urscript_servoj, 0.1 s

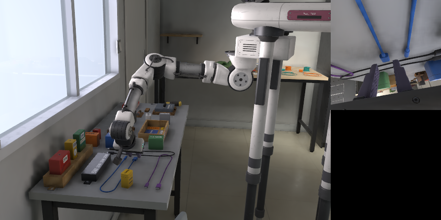R joints -22 100 -123 87 102 -104 -1, 567 319 850, 17 -69 -70, 97 24 1, 27. Torso joints 667. Base. Camera -95 1400 1400, 42 -86 -27, -90 -44 1
servoj([-0.3861, 1.7403, -2.1456, 1.5154, 1.7806, -1.8077, -0.0203])
rq_move(192)
set_torso([0.667])
set_base([0.000, 0.000, 0.0000])

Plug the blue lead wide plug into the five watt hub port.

servoj([-0.4011, 1.7286, -2.1699, 1.5005, 1.7785, -1.7842, -0.0205])
set_base([0.000, 0.000, -0.0002])
